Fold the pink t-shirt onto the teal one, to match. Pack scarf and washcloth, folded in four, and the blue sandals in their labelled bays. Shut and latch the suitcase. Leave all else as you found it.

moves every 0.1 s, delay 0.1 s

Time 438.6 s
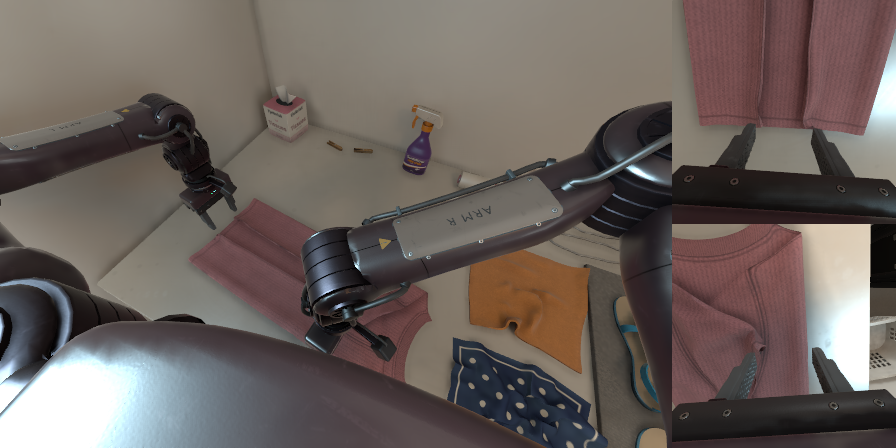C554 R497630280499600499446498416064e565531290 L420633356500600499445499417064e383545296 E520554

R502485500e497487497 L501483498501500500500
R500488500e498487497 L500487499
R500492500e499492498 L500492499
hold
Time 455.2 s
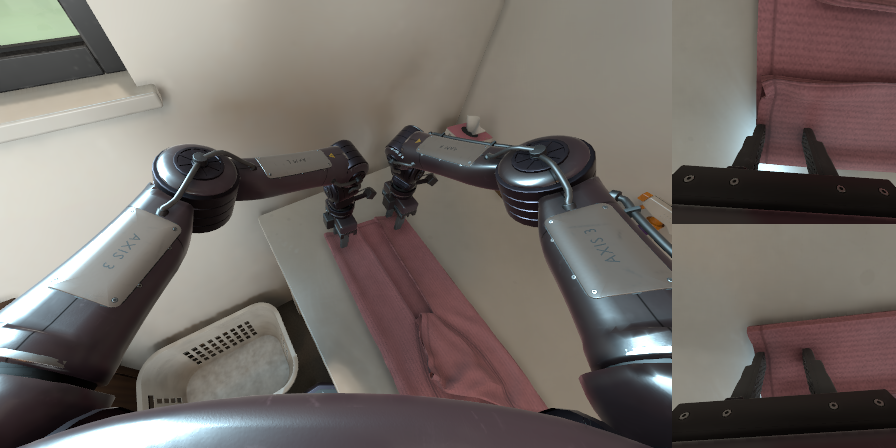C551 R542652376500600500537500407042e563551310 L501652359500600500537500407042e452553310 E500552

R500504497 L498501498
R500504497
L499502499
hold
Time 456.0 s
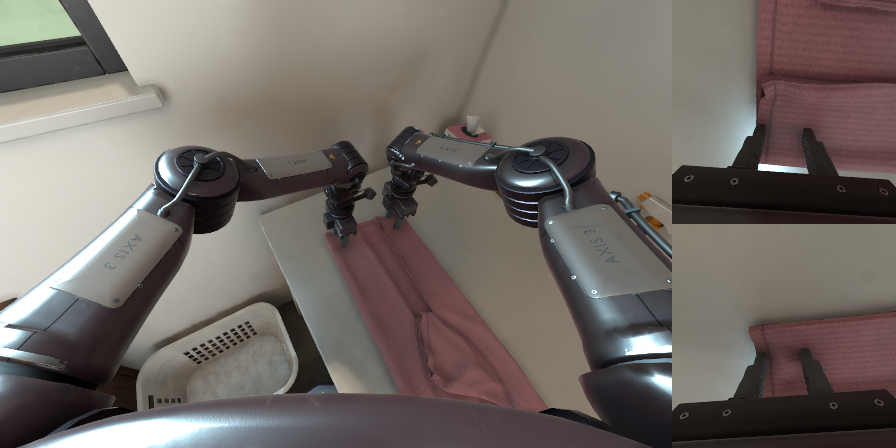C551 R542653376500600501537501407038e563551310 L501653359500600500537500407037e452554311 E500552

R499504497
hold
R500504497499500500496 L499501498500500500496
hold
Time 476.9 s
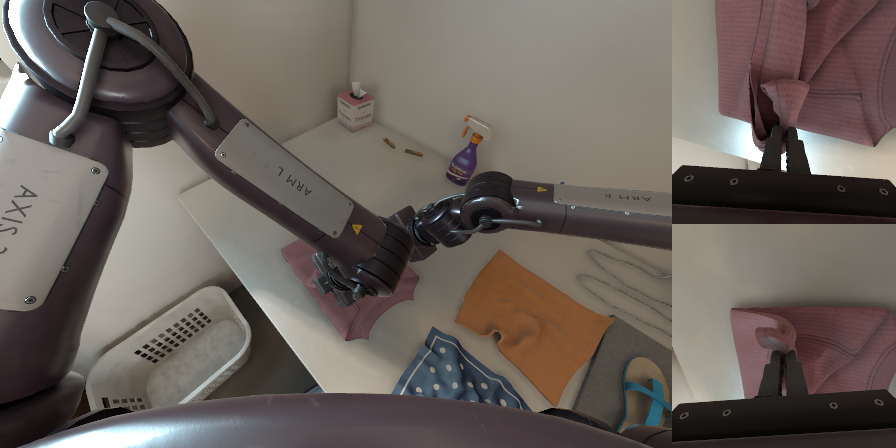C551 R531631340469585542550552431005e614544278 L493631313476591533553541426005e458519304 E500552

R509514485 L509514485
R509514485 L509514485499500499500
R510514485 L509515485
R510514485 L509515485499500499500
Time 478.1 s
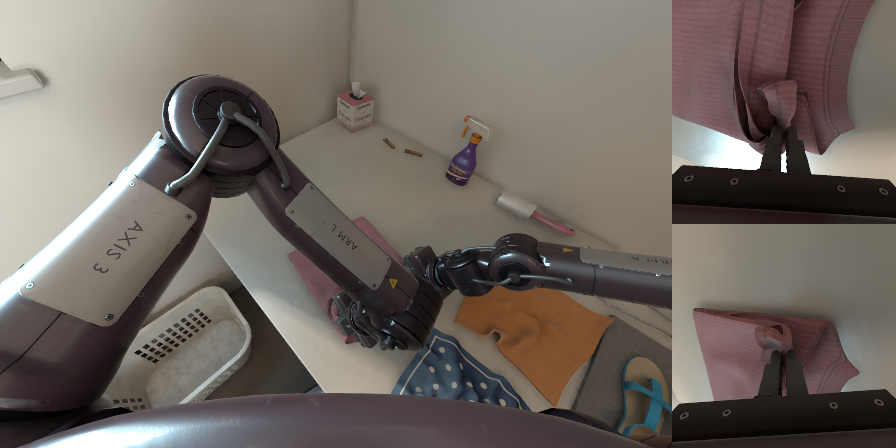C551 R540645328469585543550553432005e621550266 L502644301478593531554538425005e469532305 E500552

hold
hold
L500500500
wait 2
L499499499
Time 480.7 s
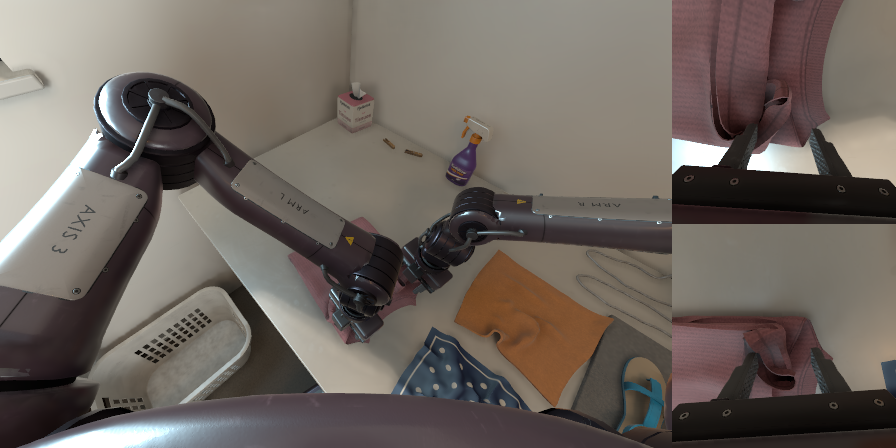C551 R544646322492599511558514420061e609544286 L506646295497600504559505419061e450534310 E500552

R511496483490500493500 L511496483493500495500
R508488487493500494500 L508489487495500496500
R503481493496500497500e496488503 L503482493498500498500e494489498
R498478499 L498477500501500500500
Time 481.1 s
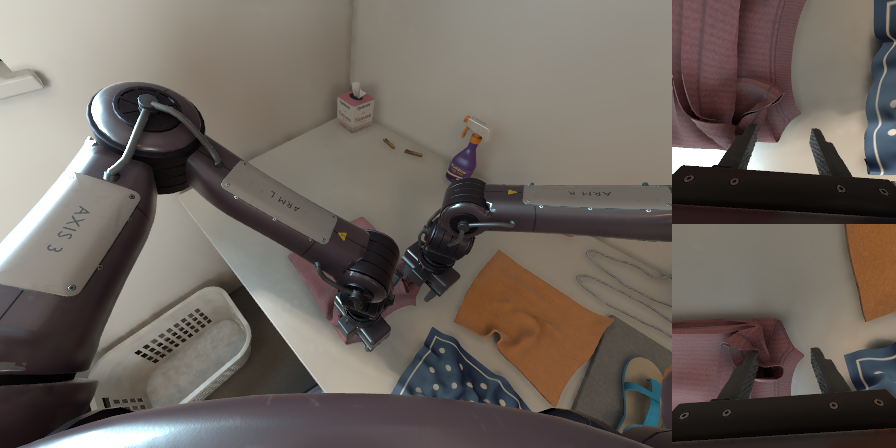C551 R547640317500600500559500419061e607540287 L509640290503600497559496419061e447533310 E500552

R496475504 L496474504502500501500
R494474506 L494475506
R493478506 L493479506501500502500
R493483507 L493483507502500502500
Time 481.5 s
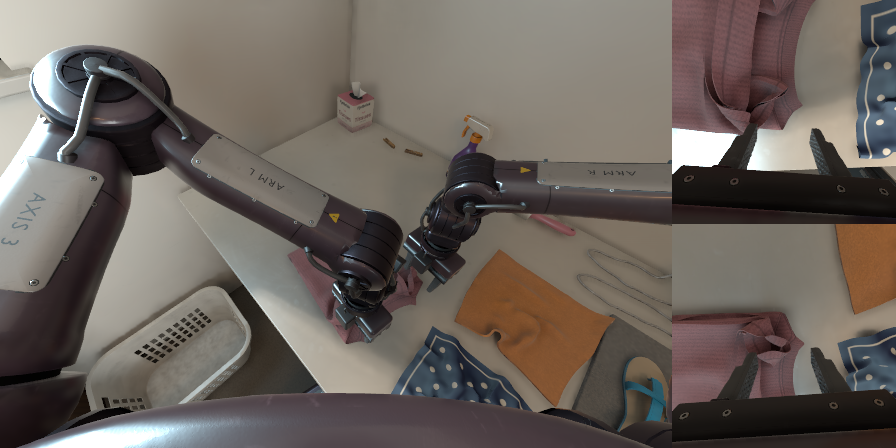C551 R545631319500600500559500419061e606535287 L508631292501600499559498419061e444526309 E500552

R492489509 L493489508
R491493510 L492493509
R490494512 L490494512
R488494514e485494512 L488494514e487493498
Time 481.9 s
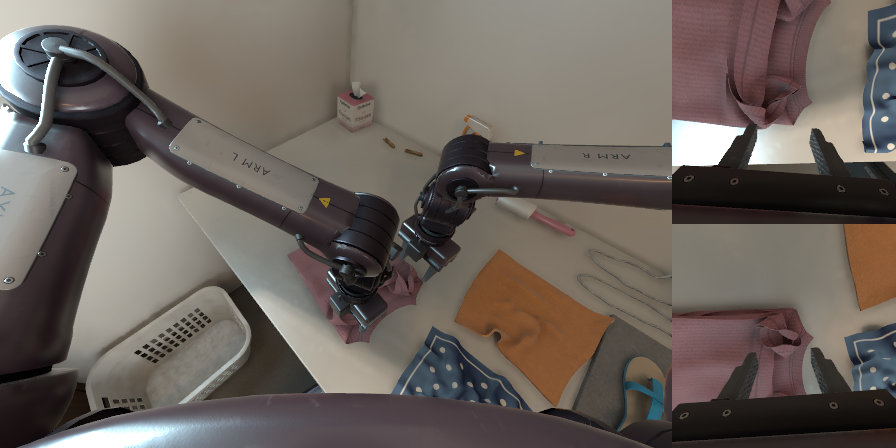C551 R542627324500600500559500419061e602533290 L504627297500600500559500419061e439523308 E500552

R486495516e481489513 L487495515e487492497
R486495517e479488513 L486496517
R485495518e478492513 L485496519
R484495520 L484496519
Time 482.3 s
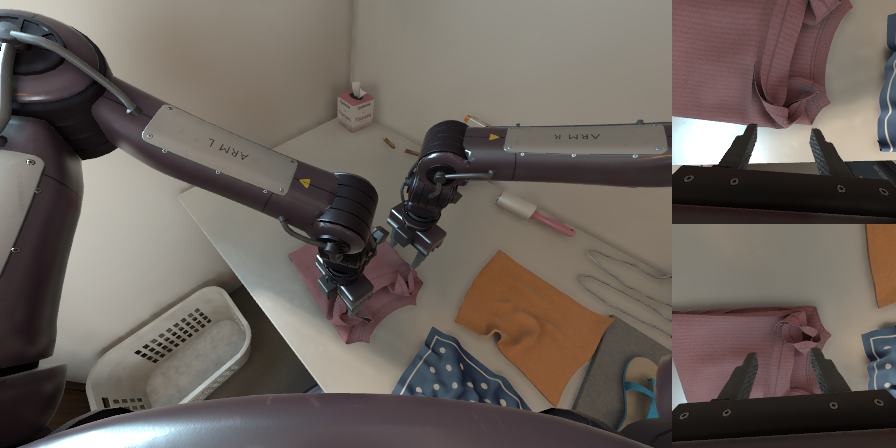C551 R536625332500600500559500419061e594529296 L499625305500600500559500419061e433521307 E500552

R484497520 L484497519
R484497520 L484497520
R484497519 L484497520
R484497519 L484498520
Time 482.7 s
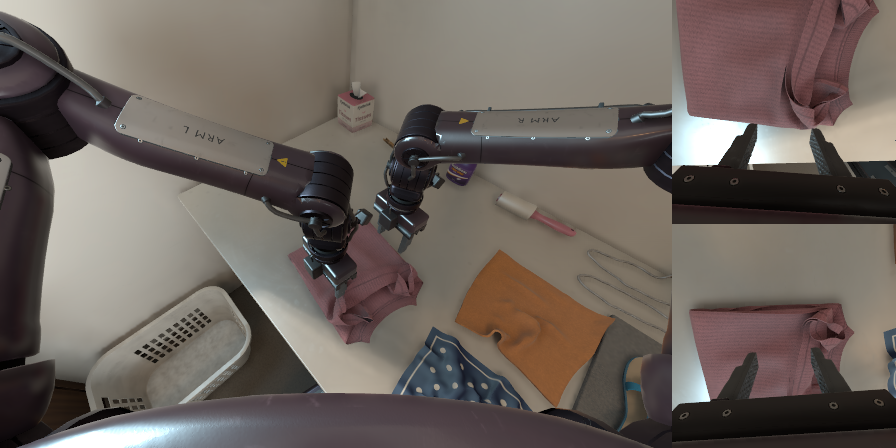C551 R529624341500600500559500419061e586529301 L492624314500600500559500419061e427520305 E500552

R485498518 L485498519
R487499517 L485499519
R487500516 L486500518
R488500516 L487500517
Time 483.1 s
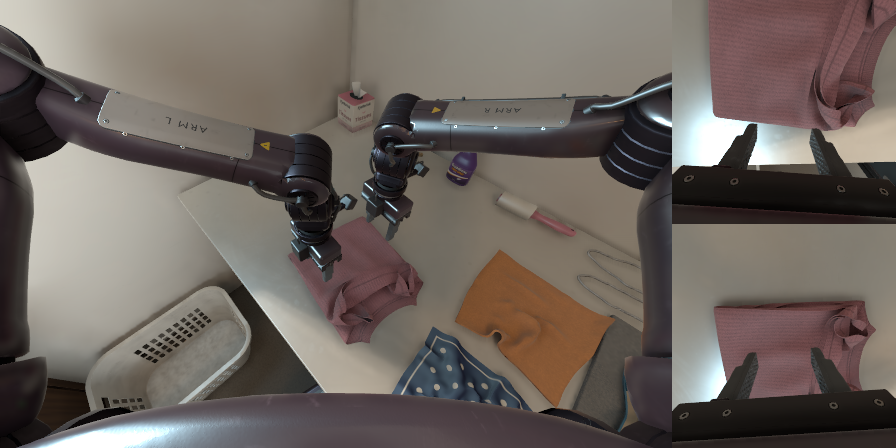C551 R523624349500600500559500419061e577530305 L486624323500600500559500419061e422520304 E500552

R488501516 L487502516e496499499
R488502515 L487503516
R488504515 L487503517
R489505514 L487505516
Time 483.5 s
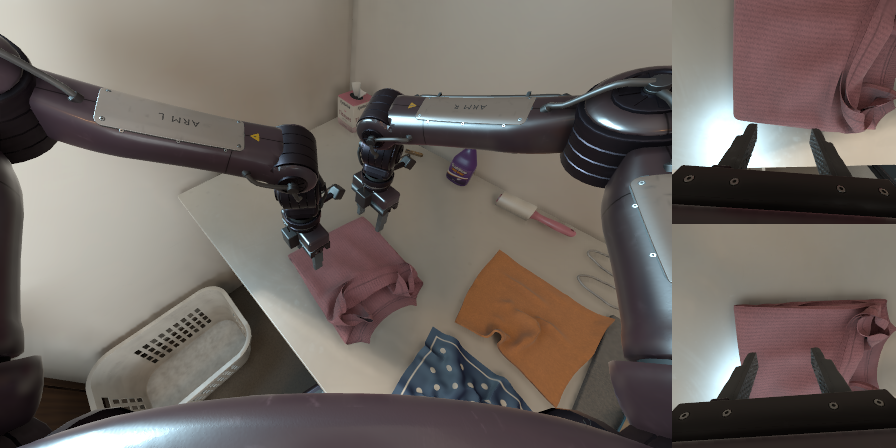C551 R518626357500600500559500419061e568532307 L480626331500600500559500419061e420520304 E500552

R489505514 L487506516
R489506514 L487506516
R489506513 L488506515
R491506511 L489506513
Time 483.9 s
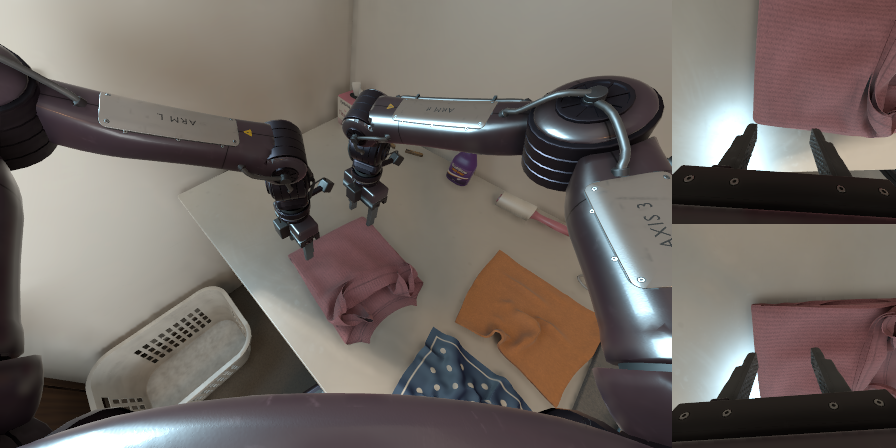C551 R513629364500600500559500419061e559535309 L474629339500600500559500419061e418522304 E500552

R493505508 L492505510
R495503506 L495503507
R498501503 L497501503
hold
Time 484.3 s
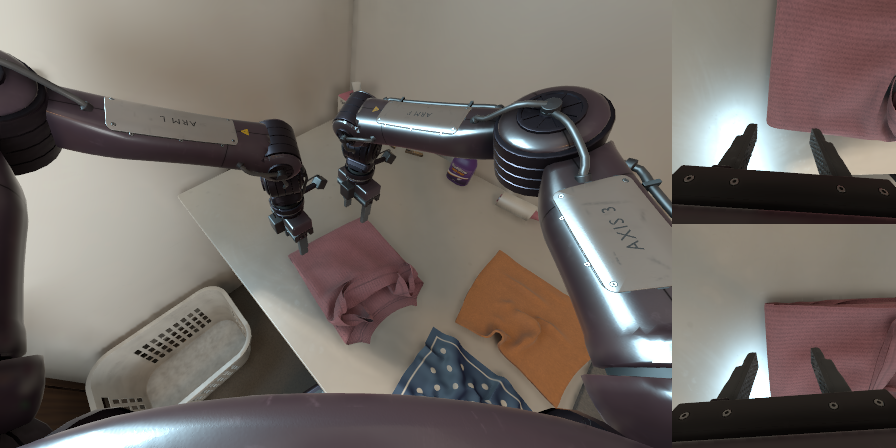C551 R511630367500600500559500419061e554537310 L472630342500600500559500419061e418524304 E500552

hold
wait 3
R501500498 L501499499
R502500498 L502499499
hold
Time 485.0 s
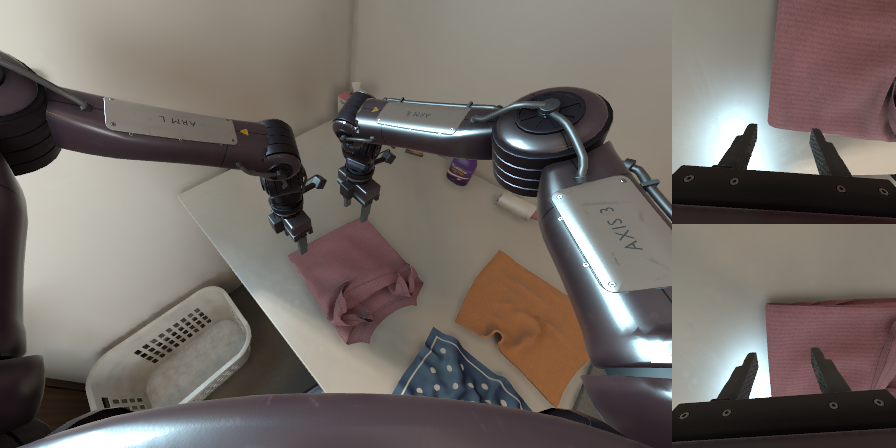C551 R511630367500600500559500419061e555537310 L472630342500600500559500419061e418524304 E500552

hold
hold
R501504500500500499500 L501504501499500499500
R501509502499500498500 L503510504498500499500
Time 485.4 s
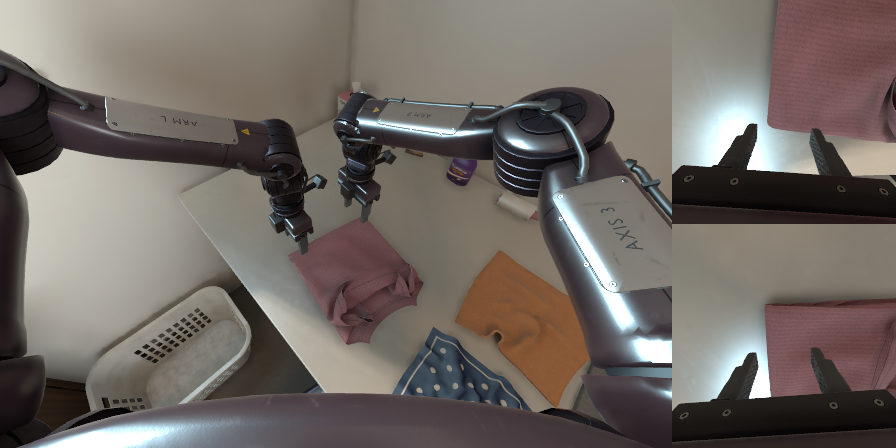C551 R511631367500600500559500419061e554537310 L473631342501600499559499419061e418524305 E500552

R501514503498500498500 L504515506497500498500e511509506
R502516504498500498500 L505517507497500498500e512513507
R502518503497501498500 L505517506497500498500e507520507
R501518502497500498500 L504518503497500498500e503523506
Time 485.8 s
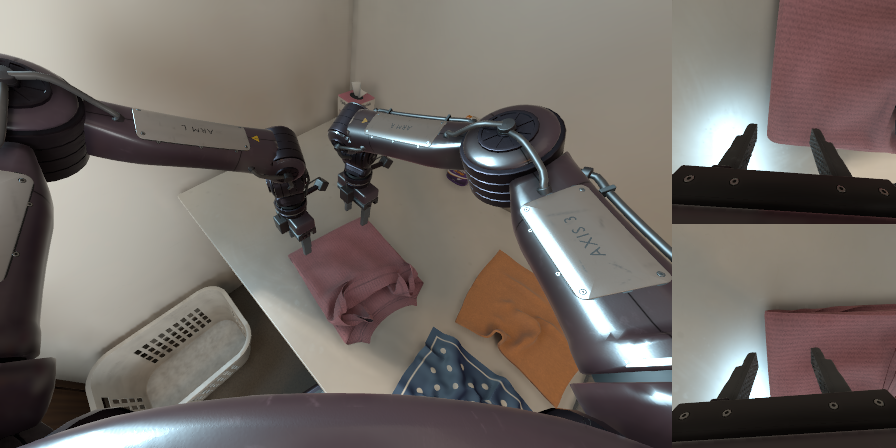C551 R512638369503600496558494419061e545544310 L474638345503600494559493419061e422530307 E500552

R501518500498500498500 L502518501498500498500e504521505
R501517498 L501518500498500498500
R501516497500500499500 L502517499
R502516497 L502516498
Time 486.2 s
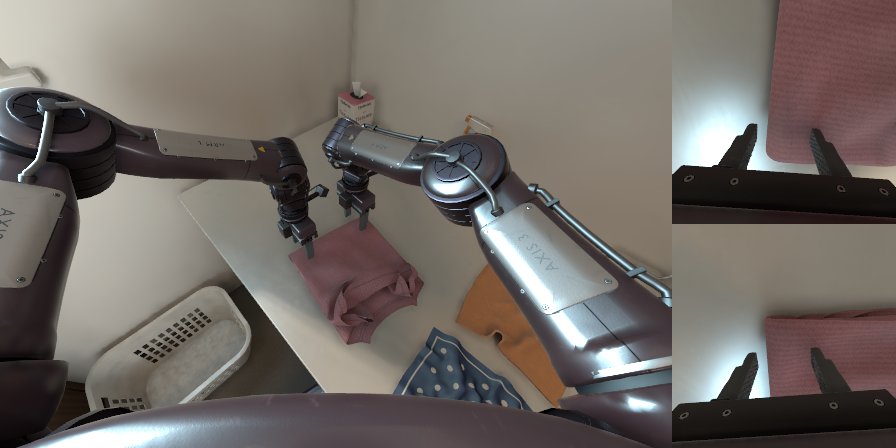C551 R512646370506600493558491419061e537551308 L475646346506599491558489420061e423537309 E500552

R502513497 L500513499
R502509497 L500509499
L501504499
R502500496
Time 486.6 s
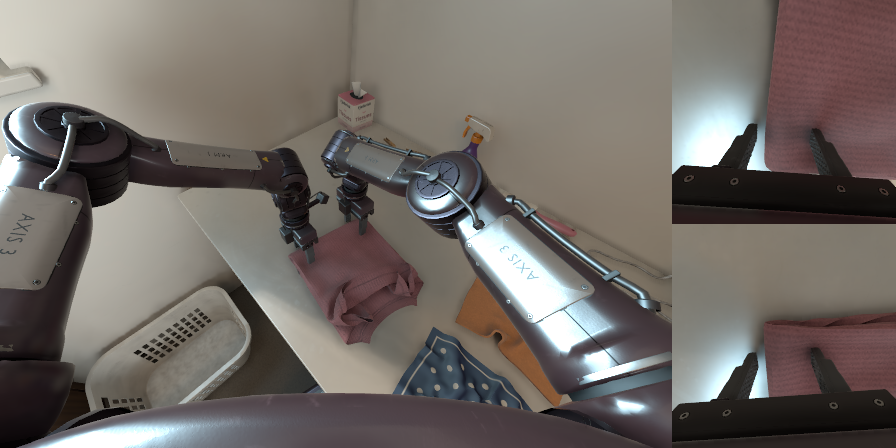C551 R512651370506600493558491419061e535555308 L475651346506599491558489419061e424540309 E500552

hold
hold
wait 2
R502499496
R502499495
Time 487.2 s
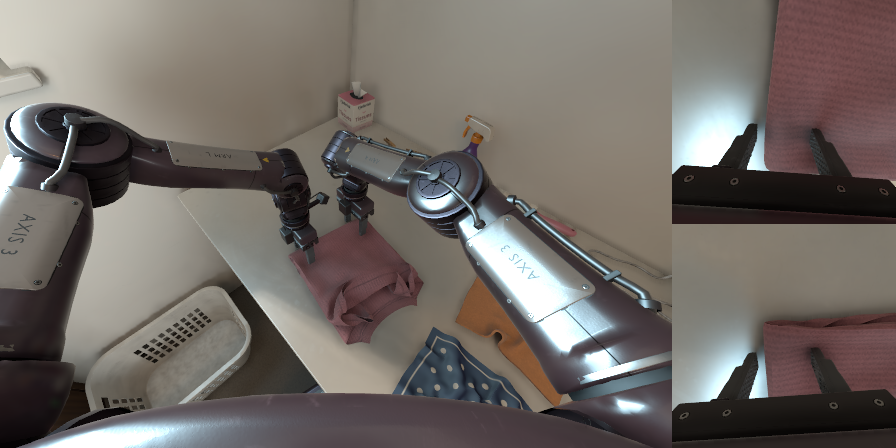C551 R512651370506600493558491419061e536555308 L476651346506599491558489420061e424540309 E500552

R502499496
hold
hold
hold
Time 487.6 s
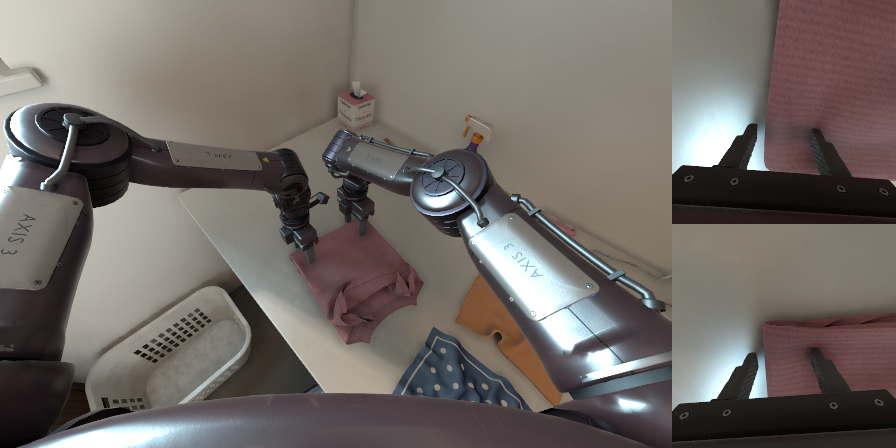C551 R512651370506600493558491419061e536554308 L475651346506599491558489420061e424540309 E500552

L500500498
R502501496 L500501498
hold
R502502497 L501501499
L501501499
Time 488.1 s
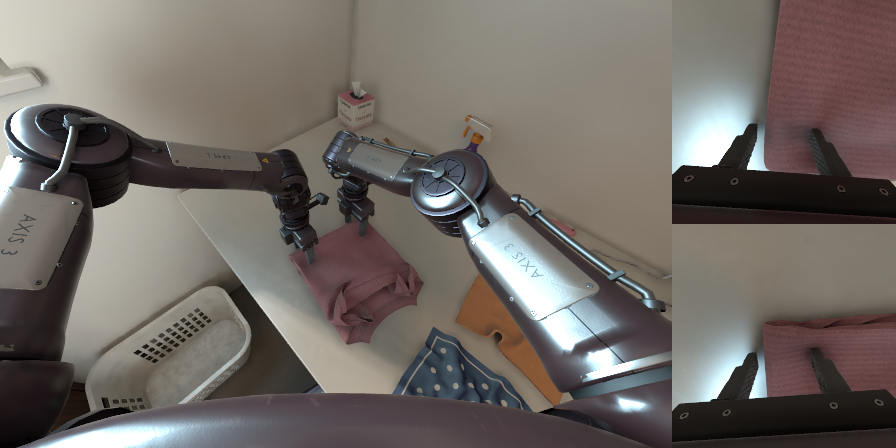C551 R513651369506600493558491419061e536555308 L475651346506599491558489420061e424540309 E500552

R501501497 L500502499
R501501497
R501502497
R502502497500500501496 L501502499500500500496
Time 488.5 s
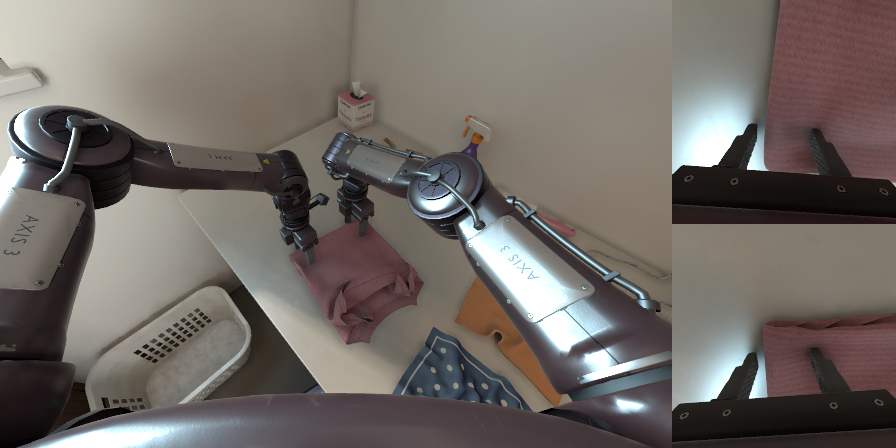C551 R512652370506600493558491419061e535556308 L475652346506599491558489420061e424541309 E500552

hold
R502503497500500500492 L500502498500500501492
hold
R501502497 L499502500501500501497
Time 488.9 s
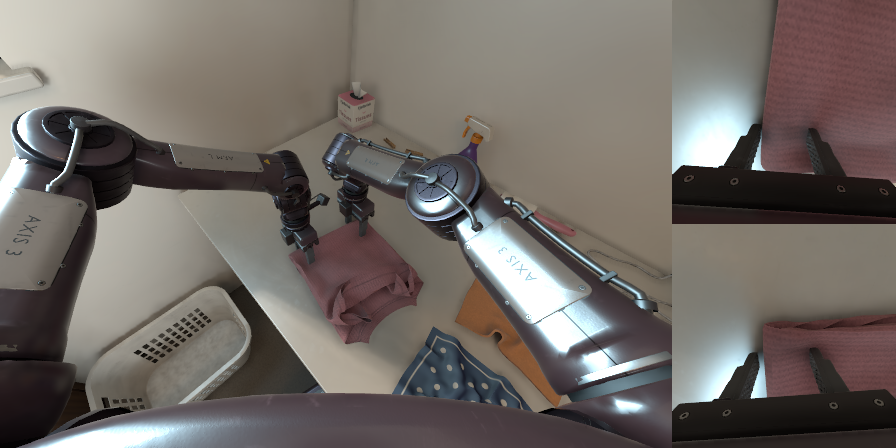C551 R513652370506600493558490419053e535556308 L476652346506599491558489420053e425541310 E500552

R500503498501500501497 L500502500501500500490
R501503498501500501490 L499502500
L499503500501500501509
R500503499500500501509
